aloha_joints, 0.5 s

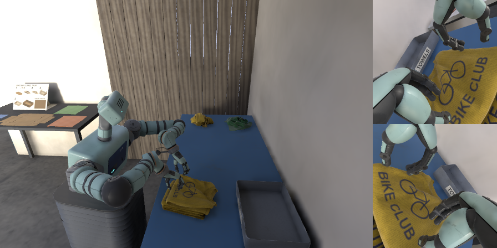R joints 114 58 -89 133 84 -81 111, 444 -46 132, 0 0 -100, 93 37 0, 30, tips 13 18 105, 18 60 105, 4 60 105. L joints 80 55 -52 134 92 -108 103, 446 75 132, 0 0 -100, -92 39 0, 30, tips 12 -18 104, 18 -61 105, 3 -60 105. Torso joints 164. Base. Camera 692 -826 848, -21 88 -42, 98 22 -2
[1.395, 0.965, -0.903, 2.344, 1.597, -1.893, 1.793, 0.37, 0.012, -0.018, 0.104, 0.018, -0.061, 0.105, 0.003, -0.060, 0.105, 1.984, 1.019, -1.545, 2.319, 1.469, -1.407, 1.930, 0.37, 0.013, 0.018, 0.105, 0.018, 0.060, 0.105, 0.004, 0.060, 0.105, 0.164, 0.000, 0.000, 0.000]

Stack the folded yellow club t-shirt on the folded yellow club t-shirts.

[1.315, 0.946, -0.921, 2.322, 1.490, -1.851, 1.739, 0.37, 0.012, -0.018, 0.104, 0.017, -0.062, 0.105, 0.003, -0.061, 0.105, 1.915, 0.983, -1.569, 2.294, 1.375, -1.396, 1.941, 0.37, 0.012, 0.018, 0.105, 0.018, 0.060, 0.105, 0.004, 0.060, 0.105, 0.164, 0.000, 0.000, 0.000]
